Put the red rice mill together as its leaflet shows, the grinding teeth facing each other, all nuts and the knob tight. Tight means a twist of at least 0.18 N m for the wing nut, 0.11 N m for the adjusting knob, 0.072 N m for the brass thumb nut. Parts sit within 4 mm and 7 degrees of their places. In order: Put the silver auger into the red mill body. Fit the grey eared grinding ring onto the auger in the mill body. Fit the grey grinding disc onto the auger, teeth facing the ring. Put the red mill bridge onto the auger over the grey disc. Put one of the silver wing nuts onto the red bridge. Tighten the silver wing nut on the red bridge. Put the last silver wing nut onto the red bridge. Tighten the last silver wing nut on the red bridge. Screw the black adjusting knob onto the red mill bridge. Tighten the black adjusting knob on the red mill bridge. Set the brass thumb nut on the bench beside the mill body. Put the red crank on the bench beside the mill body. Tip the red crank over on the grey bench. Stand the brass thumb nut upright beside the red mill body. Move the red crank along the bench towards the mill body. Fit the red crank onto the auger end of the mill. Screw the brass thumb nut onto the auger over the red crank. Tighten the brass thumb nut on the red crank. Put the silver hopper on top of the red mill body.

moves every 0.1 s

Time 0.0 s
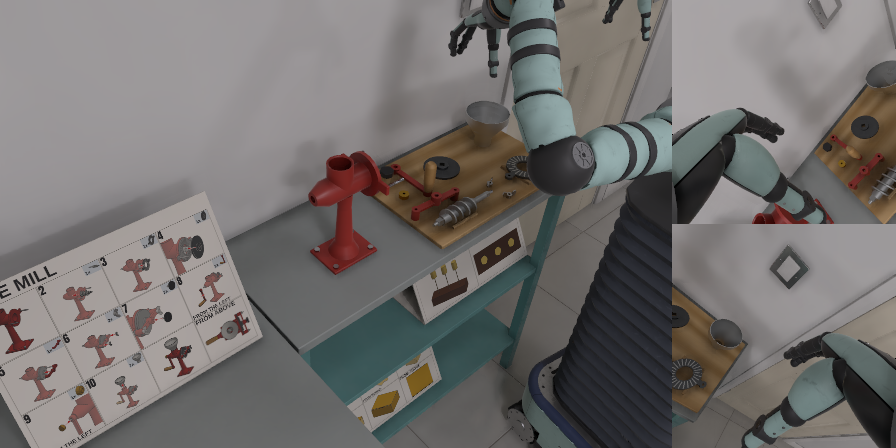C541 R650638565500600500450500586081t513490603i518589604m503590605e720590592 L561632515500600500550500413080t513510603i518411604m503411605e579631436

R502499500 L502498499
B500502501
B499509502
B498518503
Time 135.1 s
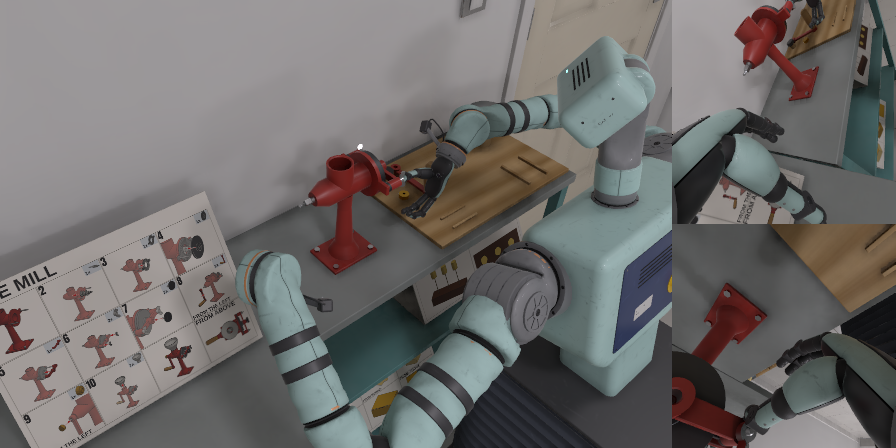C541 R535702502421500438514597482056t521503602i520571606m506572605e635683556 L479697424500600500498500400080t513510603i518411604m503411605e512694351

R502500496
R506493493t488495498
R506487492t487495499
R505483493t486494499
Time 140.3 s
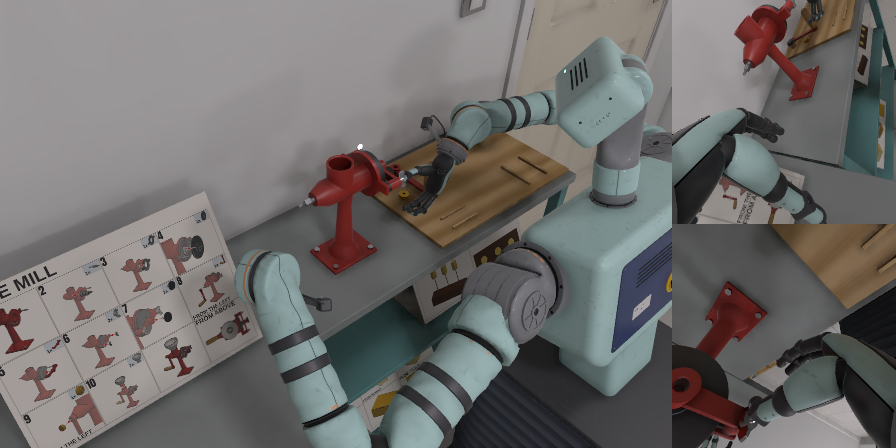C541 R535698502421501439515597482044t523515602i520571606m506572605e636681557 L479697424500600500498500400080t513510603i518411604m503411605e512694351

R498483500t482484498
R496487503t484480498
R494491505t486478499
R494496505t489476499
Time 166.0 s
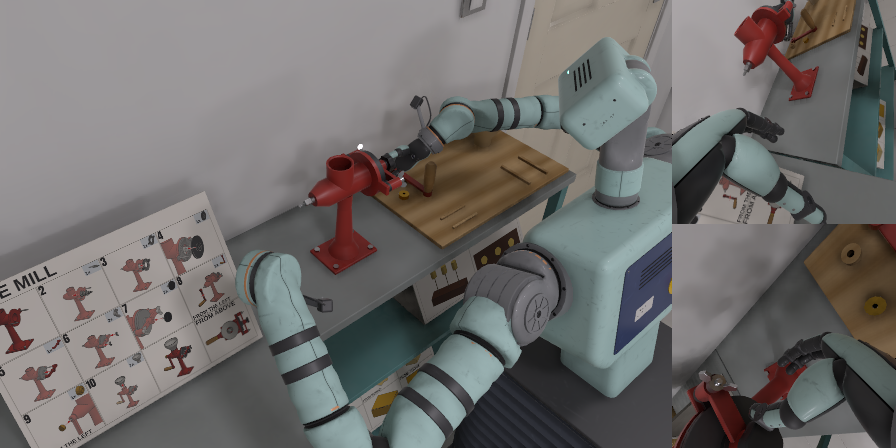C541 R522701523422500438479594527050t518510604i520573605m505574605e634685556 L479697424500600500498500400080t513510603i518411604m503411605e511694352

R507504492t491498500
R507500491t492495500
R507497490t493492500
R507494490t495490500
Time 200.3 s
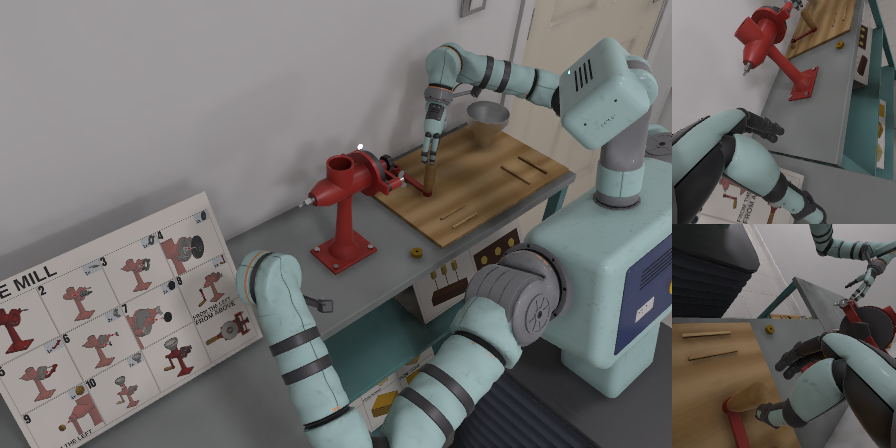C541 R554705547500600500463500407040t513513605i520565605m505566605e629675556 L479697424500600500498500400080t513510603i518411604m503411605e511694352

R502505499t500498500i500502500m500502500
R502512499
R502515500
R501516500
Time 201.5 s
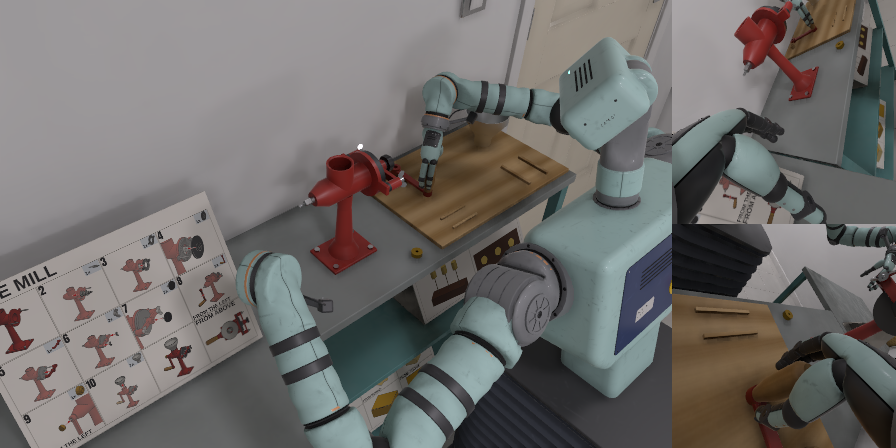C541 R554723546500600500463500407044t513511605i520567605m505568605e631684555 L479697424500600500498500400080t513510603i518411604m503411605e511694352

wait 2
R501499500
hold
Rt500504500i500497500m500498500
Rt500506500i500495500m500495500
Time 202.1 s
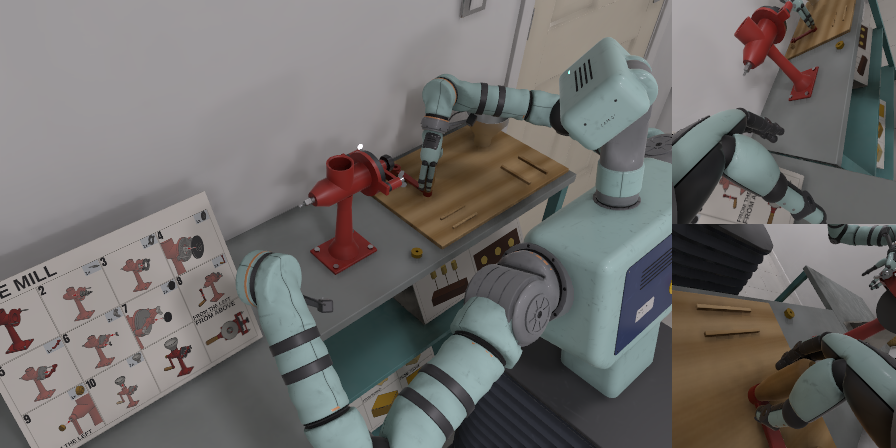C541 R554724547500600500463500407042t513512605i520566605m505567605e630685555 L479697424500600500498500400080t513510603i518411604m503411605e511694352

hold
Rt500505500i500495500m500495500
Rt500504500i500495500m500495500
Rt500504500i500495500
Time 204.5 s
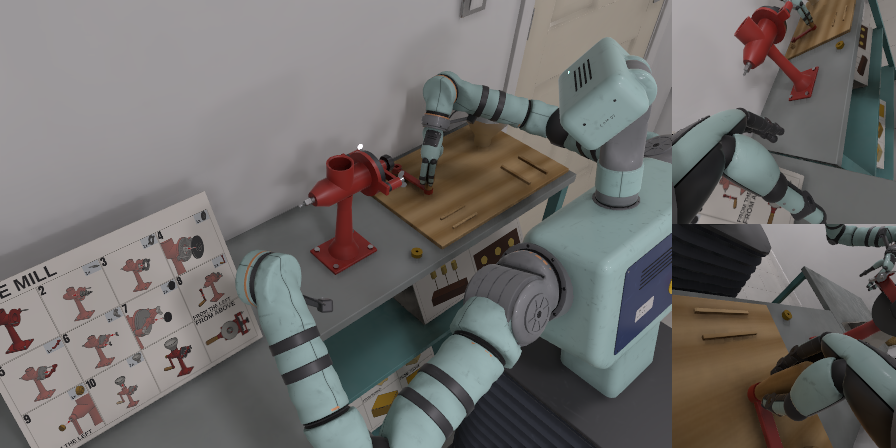C541 R554721546500600500462500407018t513524605i520554606m505554605e629691553 L479697424500600500498500400080t513510603i518411604m503411605e511694352

R501477499500498500500t503522492i498487496m500491496
R501475499500494500500t503523492m500490496
R502478499500488500500
R502483498500484501500t503523491
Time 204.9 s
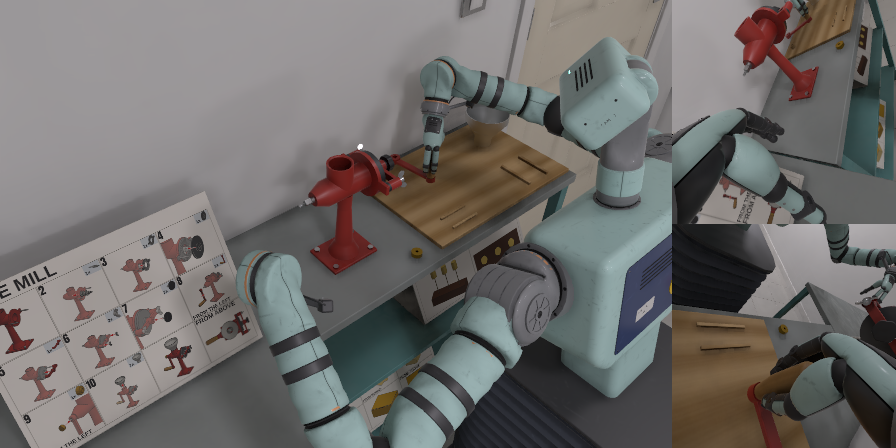C541 R554712546500600500475500403018t513524605i521554606m505554605e626684554 L479697424500600500498500400080t513510603i518411604m503411605e511694352

R501488497500483501500
R501491497500482500500
R502492497500482500500
R502493496500482500500
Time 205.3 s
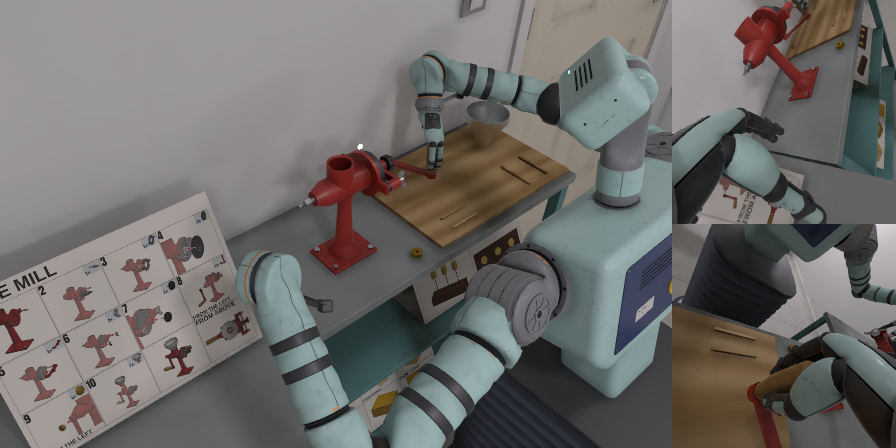C541 R554709545500600499502499400018t514524604i521554606m505554605e621676553 L479697424500600500498500400080t513510603i518411604m503411605e511694352

R502493495500482500500
R502493494500482501500
R502494494500482501500
R502494493500482500500
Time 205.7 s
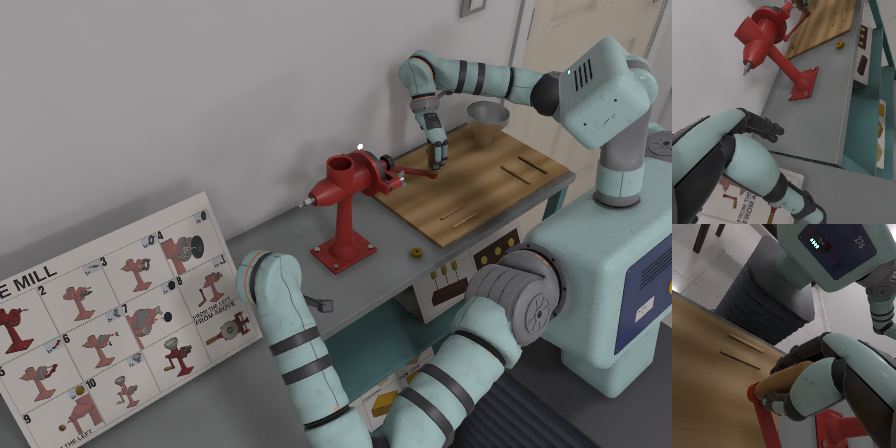C541 R554708543499600499527499404018t514524604i521554606m505554605e616670551 L479697424500600500498500400080t513510603i518411604m503411605e511694352

R502494493501482500500
R502494492501481501500
R502494491500481500500
R502494490500482500500t502522492i497486495
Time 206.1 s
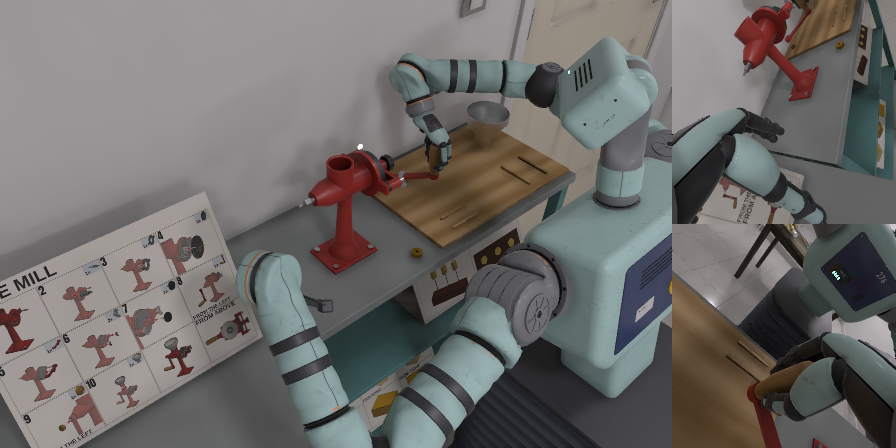C541 R554706540500600499553500415018t514524604i521554606m505554605e611663549 L479697424500600500498500400080t513510603i518411604m503411605e511694352

R502494490500482501500
R502495490500482500500
R502495489500482500500
R502495489500482501500
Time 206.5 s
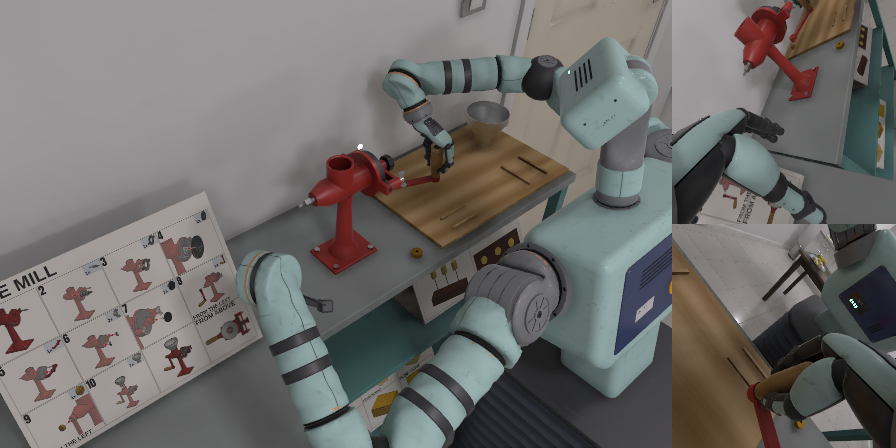C541 R554704535499600499577500436018t513524604i520554606m505554605e607657545 L479697424500600500498500400080t513510603i518411604m503411605e511694352

R502495488500482501500
R501496488500482500500
R501496487500482500500
R501496487500482501500
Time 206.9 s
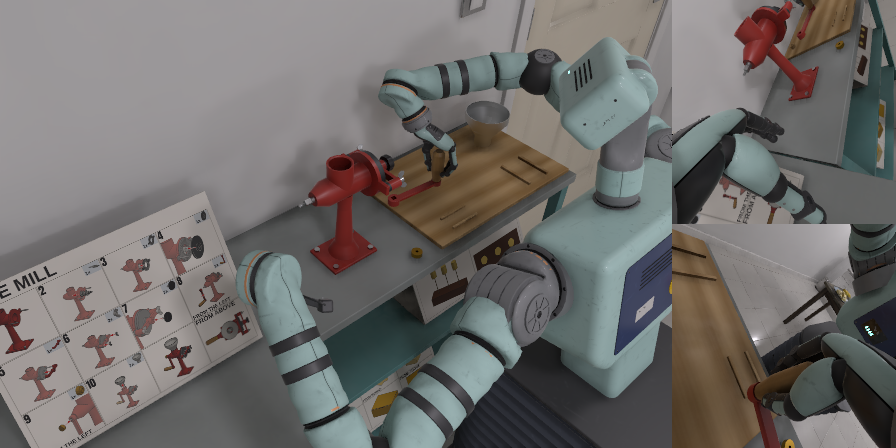C541 R554704530500600499590500456018t513524604i520554606m505554605e603651542 L479697424500600500498500400080t513510603i518411604m503411605e511694352

R501497487500482501500e492493492
R501497486500482500500e491494491
R501496486500482500500
R500496485500482501500
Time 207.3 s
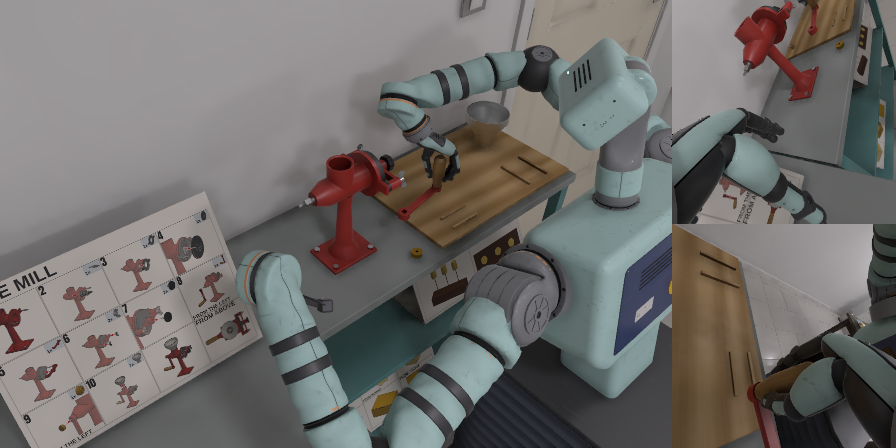C541 R554703523499600499599500487018t514524604i520554606m505554605e600648538 L479697424500600500498500400080t513510603i518411604m503411605e511694352

R500497485500482501500t501522492m500490495
R500498485500482500500
R500498485500482500500
R499497485500482501500
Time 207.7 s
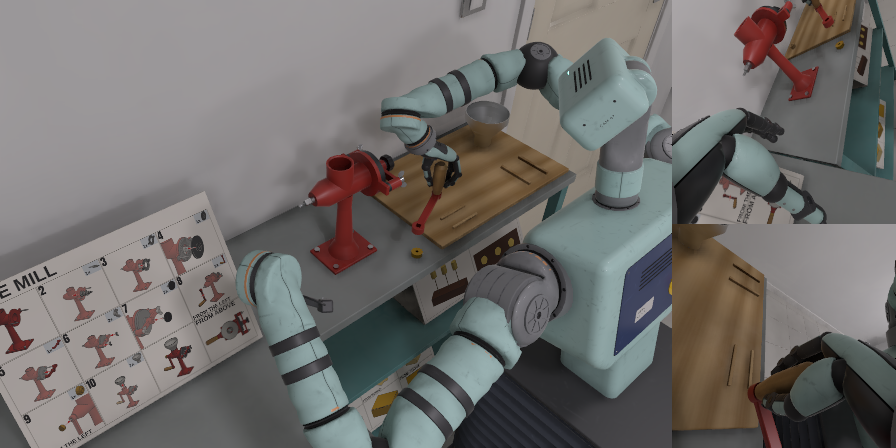C541 R553703517499600499599501515018t513524604i520554606m505554605e597644534 L479697424500600500498500400080t513510603i518411604m503411605e511694352

R498498484500482501500
R498498484500482501500
R498498484500482500500
R498498484500482500500
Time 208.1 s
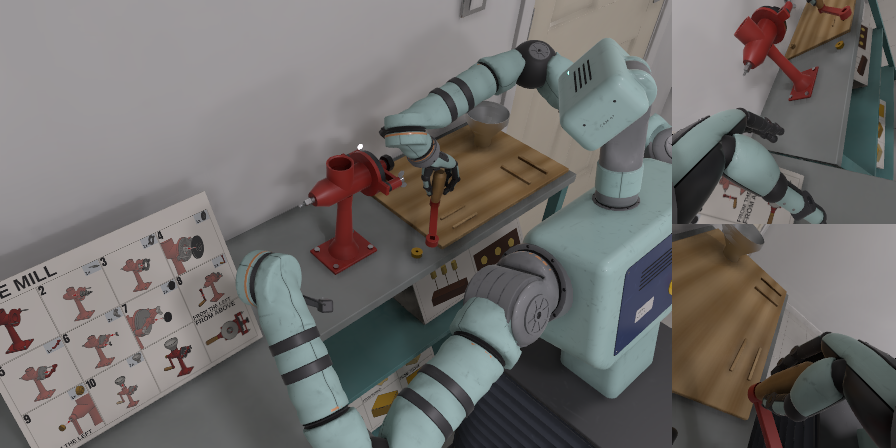C541 R551703510499600499591501542018t513524604i520554606m505554605e594641529 L479697424500600500498500400080t513510603i518411604m503411605e511694352

R497499484499482501500
R497499484499482501500
R497499484500482500500e493500489
R496499484500482500500e492499488
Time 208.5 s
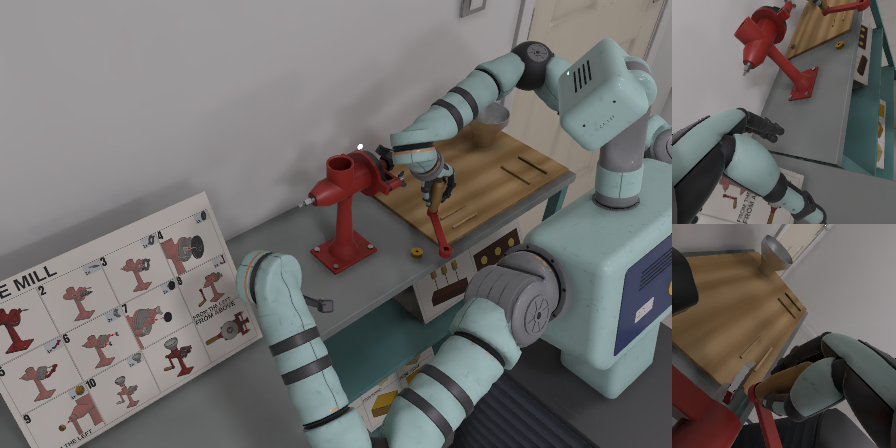C541 R549703503499600499576501565018t513524604i520554606m505554605e591639524 L479697424500600500498500400080t513510603i518411604m503411605e511694352

R495500483500482501500
R494500483500482501500
R494500484500482501500
R493500485500482501500
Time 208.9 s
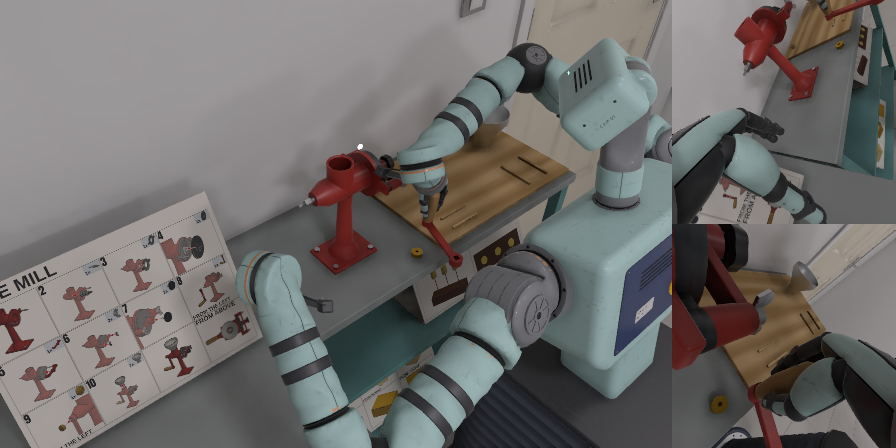C541 R546704495499600499555502584018t513524604i520554606m505554605e588637519 L479697424500600500498500400080t513510603i518411604m503411605e511694352

R493501485500482500500
R492501485500482500500
R491501485500482501500
R490501485500482501500e494507494
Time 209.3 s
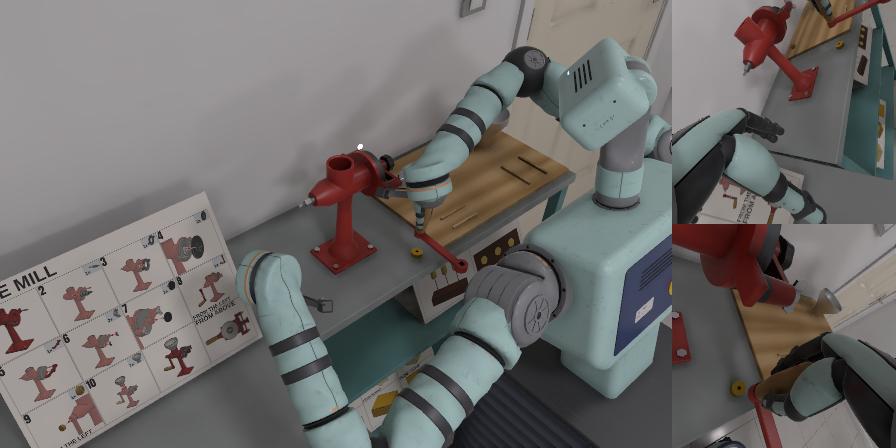C541 R541706489499600499529501596018t513524604i520554606m505554605e586636514 L479697424500600500498500400080t513510603i518411604m503411605e511694352

R490502486500482500500e492513496
R489502487499482500500e494515498
R487502487499482501500e494514498
R487503488500482501500e493516497
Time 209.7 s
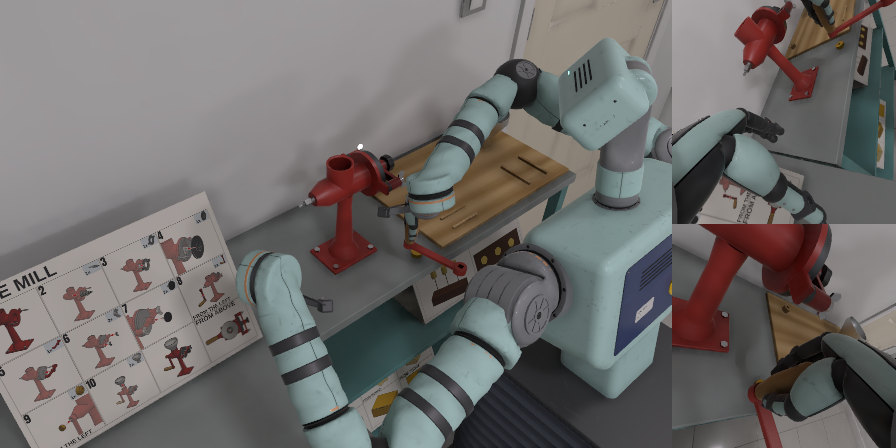C541 R535707483499600499502501600018t513524604i520554606m505554605e583642512 L479697424500600500498500400080t513510603i518411604m503411605e511694352

R486503488500482501500e494516498
R485503489500482501500e495516499
R484504490500481501500e495517499
R482504492500481501500e495516498
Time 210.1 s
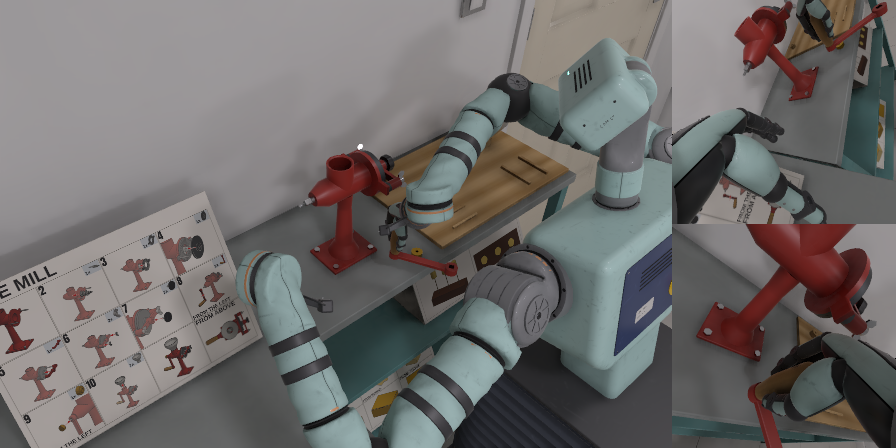C541 R527710478499600499474501596018t513524604i520554606m505554605e581649512 L479697424500600500498500400080t513510603i518411604m503411605e511694352

R482505493500482500500e496515498
R481505494500482500500e497514499
R480505495500482501500e497513499
R479506496500482501500
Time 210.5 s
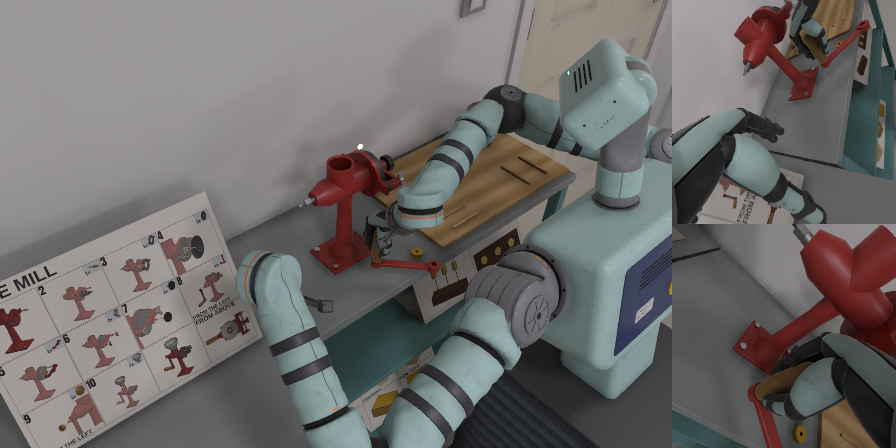C541 R518713475500600499448500585018t513524604i520554606m505554605e579654511 L479697424500600500498500400080t513510603i518411604m503411605e511694352

R478506498500482501500
R478507501500482501500e499509500
R479508502500481500500e499505499
R483507502500484500500e500504500
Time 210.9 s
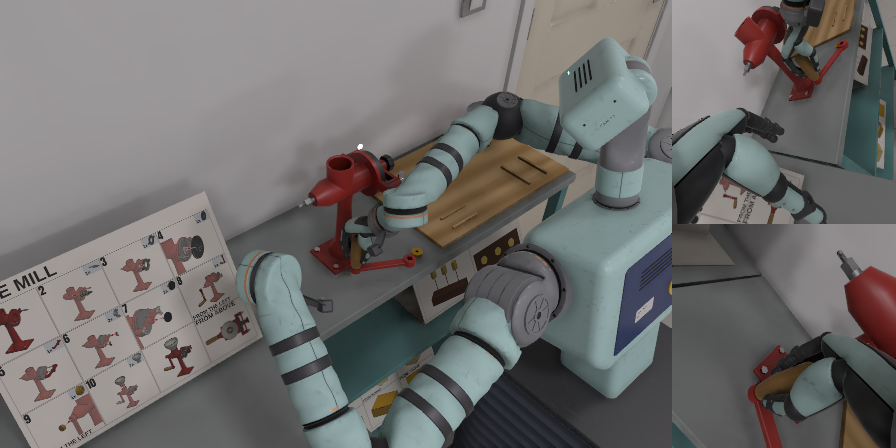C541 R508717476500600500427500568018t513524604i520554606m505554605e579658511 L479697424500600500498500400080t513510603i518411604m503411605e511694352

R490505502500488501500e500504502
R496503502500493501500e500501501
Re500501500
hold
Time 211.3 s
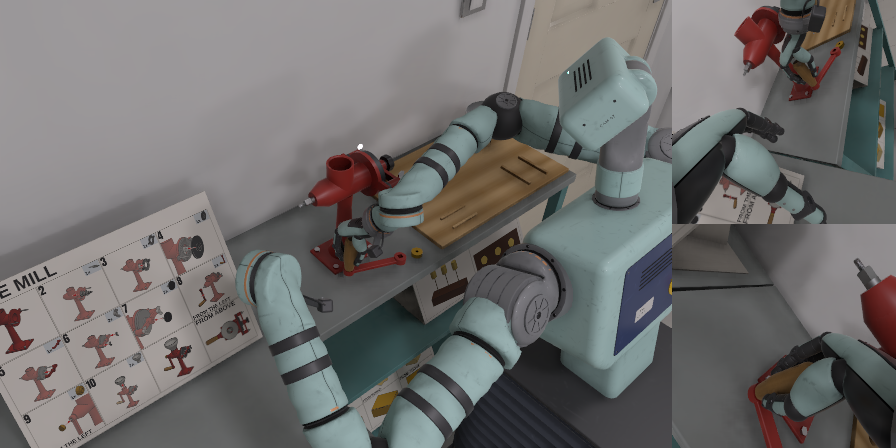C541 R506719476500600500421499561018t513524604i520554606m505554605e579658511 L479697424500600500498500400080t513510603i518411604m503411605e511694352

hold
hold
R501504500
R501510500e498505497
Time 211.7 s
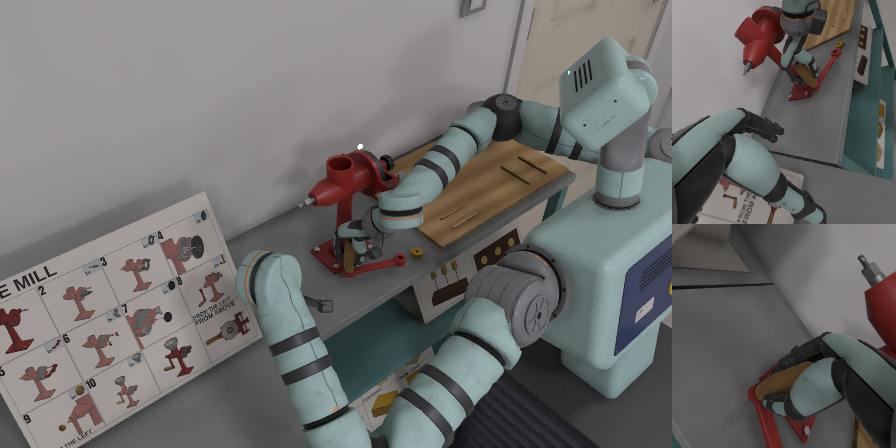C541 R506721476500600500421500561018t513524604i520554606m505554605e579659511 L479697424500600500498500400080t513510603i518411604m503411605e511694352

R502511499500499500500e498506497
R502510499e499507498
R502507500500500500500
R502504500
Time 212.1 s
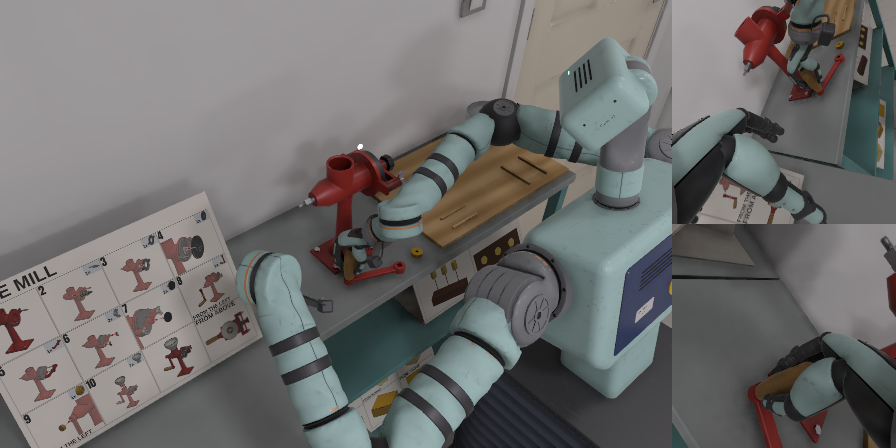C541 R506726476500600500421500561018t513524604i520554606m505554605e579661511 L479697424500600500498500400080t513510603i518411604m503411605e511694352

R502503500
R501503500
R501501500
hold
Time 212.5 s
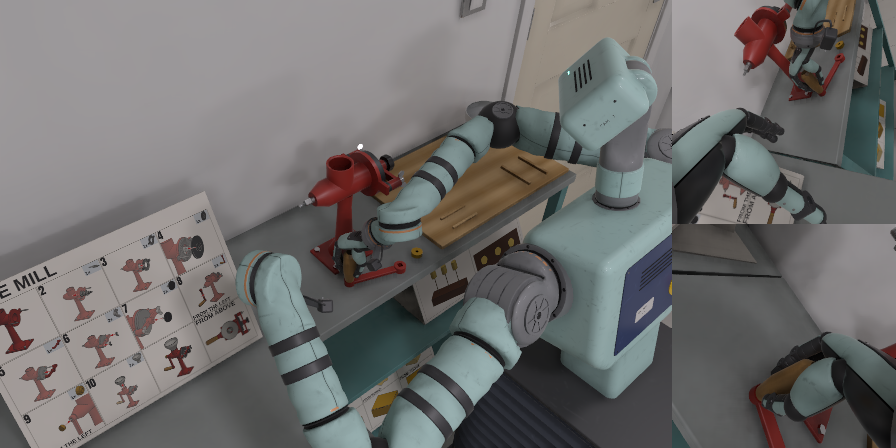C541 R506727476500600500421500561018t513524604i520554606m505554605e578663511 L479697424500600500498500400080t513510603i518411604m503411605e511694352

hold
R502498500t501517495i499490497m500492497
Rt500506499i500496499m500497499
Rt500499500i500501500m500501500
Rt500499500i499502500
Rt500499500i499502500m500502500
Rt500498500i499502500m500502500
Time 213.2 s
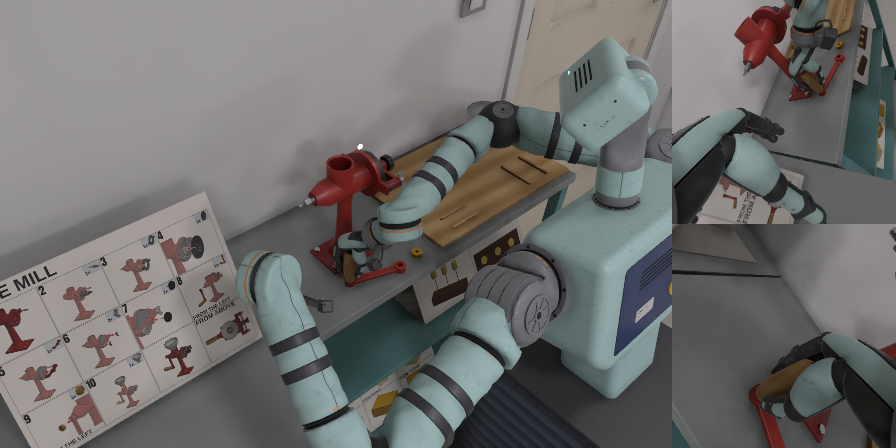C541 R506727476500600500421500561023t513521605i520557606m504556605e578663511 L479697424500600500498500400080t513510603i518411604m503411605e511694352

Rt500495500i500506500m500506500
Rt500489499i500511499m500512500
Rm501510500
Rm501506500
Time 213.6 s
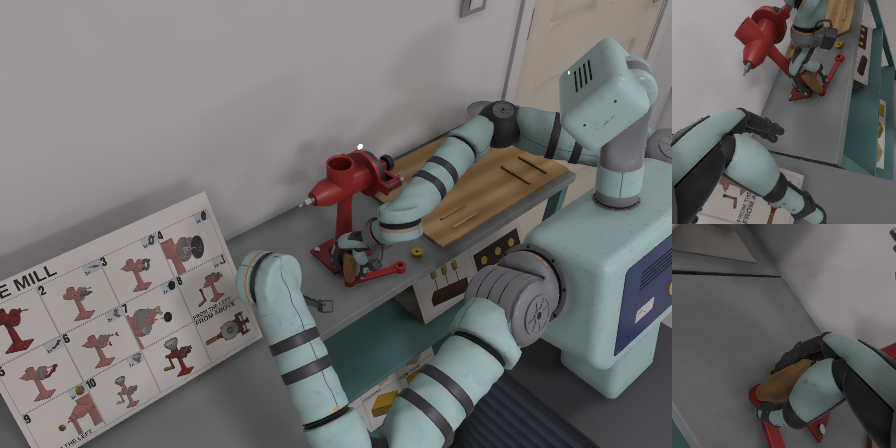C541 R506727476500600500421500561040t512513604i520565605m505566605e578663511 L479697424500600500498500400080t513510603i518411604m503411605e511694352

Rt500498500
hold
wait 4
R501497500
R501491500
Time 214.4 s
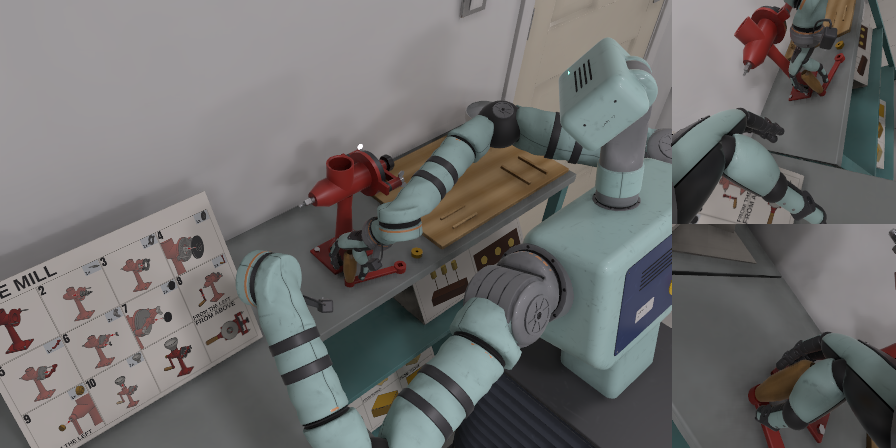C541 R506727476500600500421500561044t512511604i520568605m505567605e578663511 L479697424500600500498500400080t513510603i518411604m503411605e511694352

R502483500e500486498
R502476500e501483499
R501471500
R501469499
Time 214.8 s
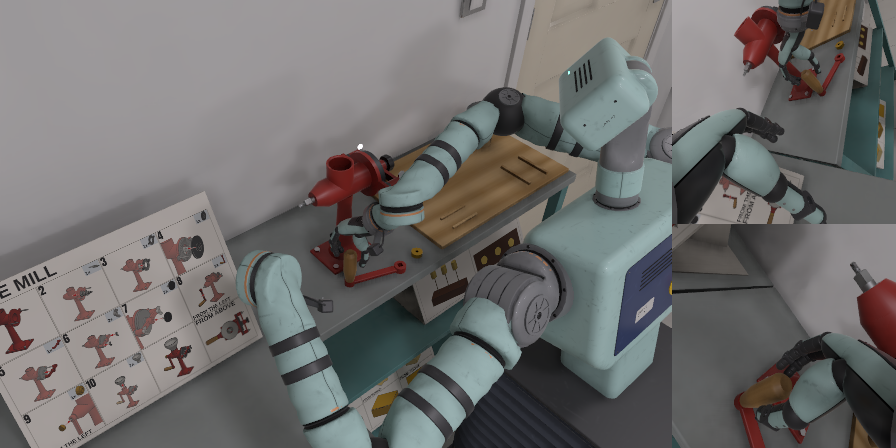C541 R506716476500600500421500561044t512511604i520568605m505567605e579655511 L479697424500600500498500400080t513510603i518411604m503411605e511694352

R504469498499500498500
R514469494497500495500
R526470489496499493500
R538473490496499493500
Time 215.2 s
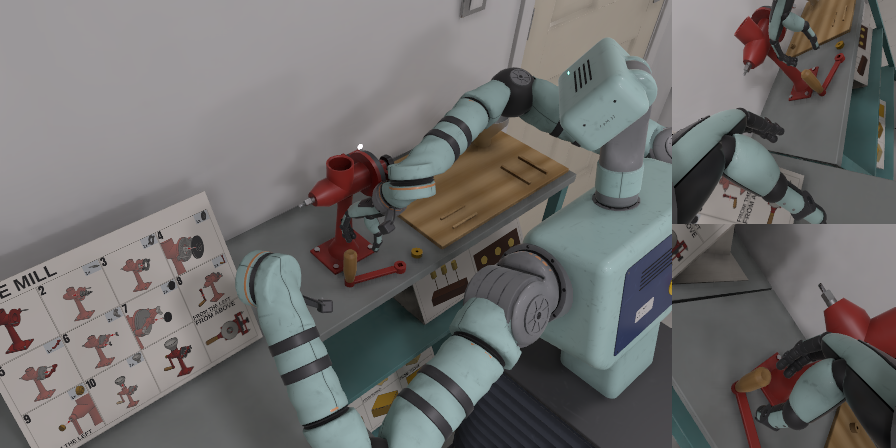C541 R513704473507600496420508560044t512511604i520568605m505567605e582646512 L479697424500600500498500400080t513510603i518411604m503411605e511694352

R546477496497500495500
R549480507498500496500
R549484518
R546487528499501497500
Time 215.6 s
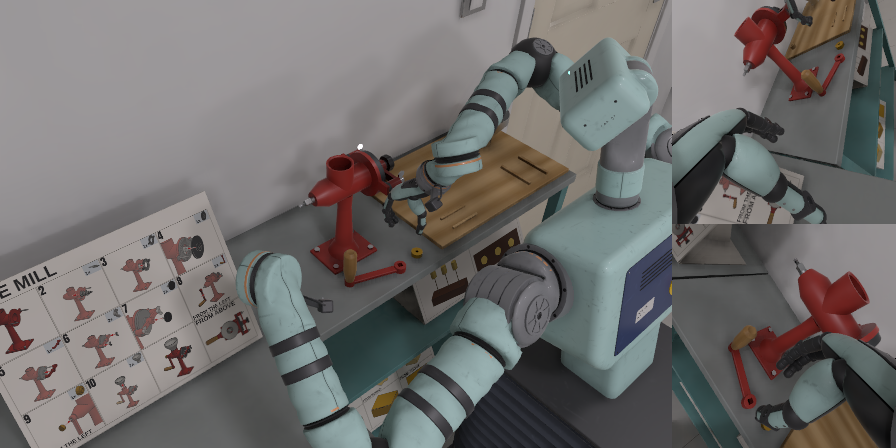C541 R534696477510599493421512560044t512511604i520568605m505567605e591637523 L479697424500600500498500400080t513510603i518411604m503411605e511694352

R542489535
R537492540
R534494543501501499500
R531495545502501500500e543501531
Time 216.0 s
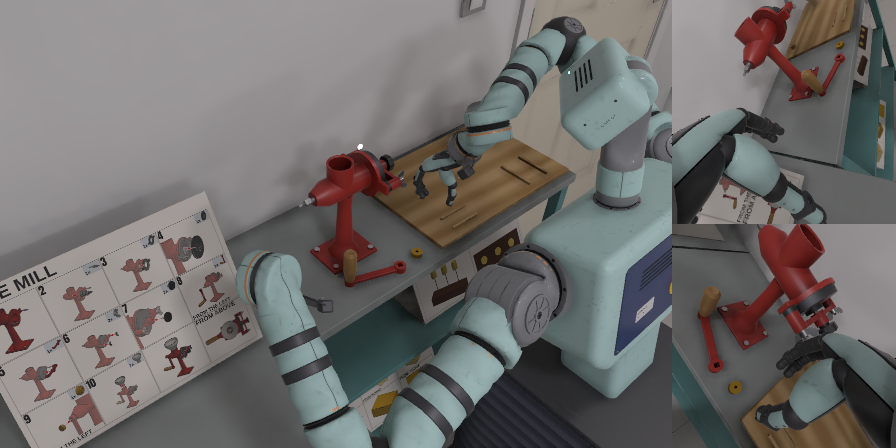C541 R549693495511599493421513560044t512511604i520568605m505567605e609633539 L479697424500600500498500400080t513510603i518411604m503411605e511694352

R528495547502501500500e544505528
R526497549502501500500
R524498550502501501500
R522498550502501502500
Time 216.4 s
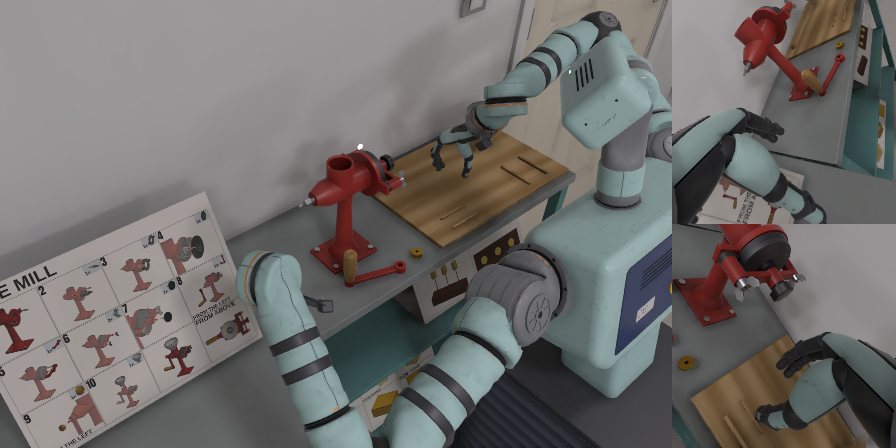C541 R560692517509600496422509562044t512511604i520568605m505567605e630635550 L479697424500600500498500400080t513510603i518411604m503411605e511694352

R521498550502501502500
R519499551502501502500
R518499551503501502500
R517499551503502502500
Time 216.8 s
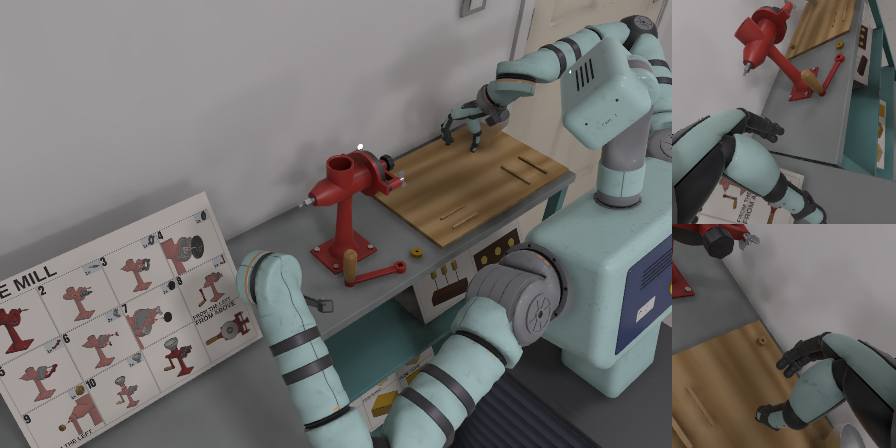C541 R567692539505600498422505563044t512511604i520568605m505567605e651639554 L479697424500600500498500400080t513510603i518411604m503411605e511694352

R515500552503502503500
R514500552504502505500
R513500549505502506500
R510500538506502506500
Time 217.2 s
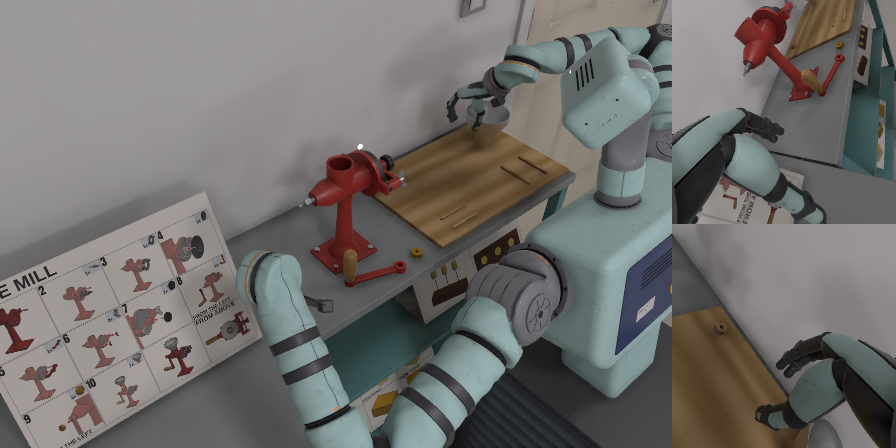C541 R573692562498600504424496565044t512511604i520568605m505567605e665644554 L479697424500600500498500400080t513510603i518411604m503411605e511694352

R507499523506502506500
R504499510
hold
hold
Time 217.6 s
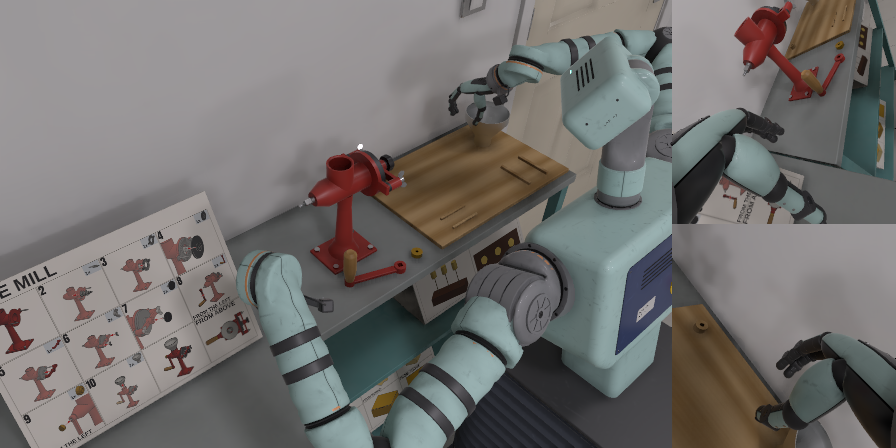C541 R574692566494599508425490566044t512511604i520568605m505567605e668645553 L479697424500600500498500400080t513510603i518411604m503411605e511694352

hold
hold
hold
Li501500500m501500500
Li502500500
Lm502500500
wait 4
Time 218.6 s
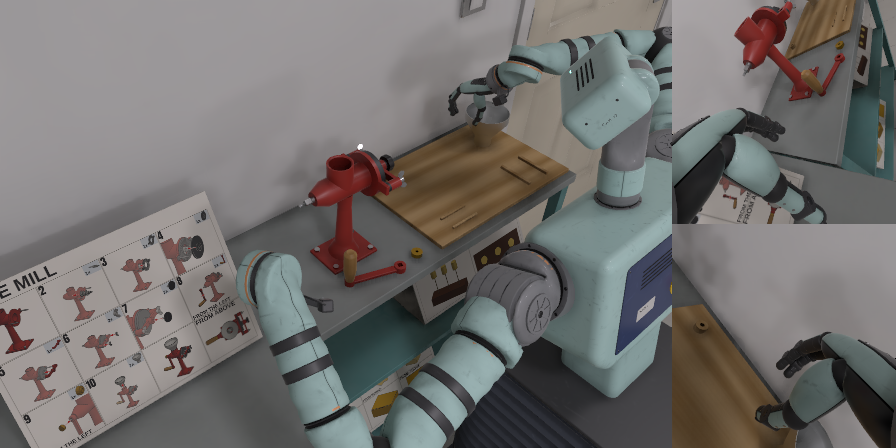C541 R573692566494599508425490566044t512511604i520568605m505567605e668645553 L479697424500600500498500400080t513510603i520411604m506411605e511694352

B500499500
B499491500
B498476500
B497462500
